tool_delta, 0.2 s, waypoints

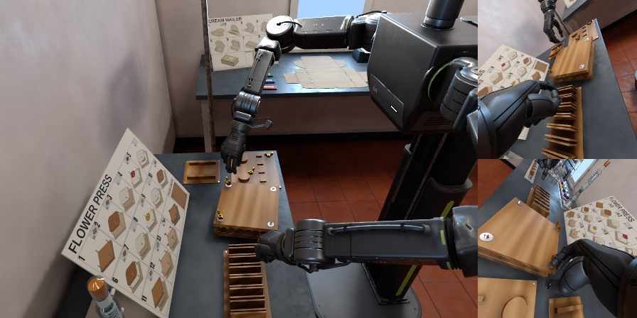R -12 633 778, -3 100 3, -45 1 -89, 24, tips 12 21 105, 20 58 106, 5 57 105, -8 33 55, -18 33 50. L 78 613 417, 0 100 0, 60 0 -80, 0, tips 28 -66 79, 24 -93 101, 4 -33 54, -8 -32 50, -18 -31 46. Base. Camera 736, 0 61 79, 100 0 0

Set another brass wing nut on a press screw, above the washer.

R500482499498500458500t500500499i500500500m500500500r500500500l500500500 L500500500t500499500i500500500m500500500r500500500l500500501 B500500500
